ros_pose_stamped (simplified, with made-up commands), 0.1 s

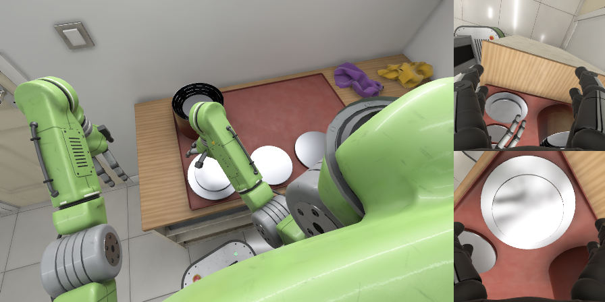R 411 -164 101, 0 0 -100, 81 59 0, 126, tips 18 -94 133, 18 94 134, -18 94 134, -18 -94 134. L 515 121 219, 0 0 -100, 100 0 0, 126, tips 18 74 147, 18 -74 147, -18 -74 147, -18 74 147. Base. Head -30 60. Camera 90 -33 779, 43 -25 -87, -50 -87 0
right_pose: {position: {x: 0.4113, y: -0.1642, z: 0.1005}, orientation: {x: 0.453, y: 0.891, z: -0.001, w: 0.002}}
right_gripper: {position: 0.1261}
right_thumb: {thumb_x: 0.0184, thumb_y: -0.0939, thumb_z: 0.1328}
right_index: {index_x: 0.0184, index_y: 0.0945, index_z: 0.1335}
right_middle: {middle_x: -0.0184, middle_y: 0.0942, middle_z: 0.1339}
right_ring: {ring_x: -0.0184, ring_y: -0.0942, ring_z: 0.1338}
left_pose: {position: {x: 0.5147, y: 0.1211, z: 0.2189}, orientation: {x: -0.708, y: -0.706, z: 0.001, w: 0.001}}
left_gripper: {position: 0.1261}
left_thumb: {thumb_x: 0.0184, thumb_y: 0.0740, thumb_z: 0.1466}
left_index: {index_x: 0.0184, index_y: -0.0741, index_z: 0.1465}
left_middle: {middle_x: -0.0184, middle_y: -0.0741, middle_z: 0.1465}
left_ring: {ring_x: -0.0184, ring_y: 0.0741, ring_z: 0.1465}
base: {forward: 0.0000, left: 0.0000, turn_left: 0.000}
head: {pan: -0.523, tilt: 1.048}

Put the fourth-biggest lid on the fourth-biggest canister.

right_pose: {position: {x: 0.4061, y: -0.1629, z: 0.0746}, orientation: {x: 0.454, y: 0.891, z: -0.002, w: 0.000}}
right_thumb: {thumb_x: 0.0184, thumb_y: -0.0940, thumb_z: 0.1332}
right_index: {index_x: 0.0184, index_y: 0.0945, index_z: 0.1337}
right_middle: {middle_x: -0.0184, middle_y: 0.0945, middle_z: 0.1337}
right_ring: {ring_x: -0.0184, ring_y: -0.0943, ring_z: 0.1340}
left_pose: {position: {x: 0.5149, y: 0.1210, z: 0.2189}, orientation: {x: -0.708, y: -0.706, z: 0.001, w: 0.001}}
base: {forward: 0.0000, left: 0.0001, turn_left: 0.000}
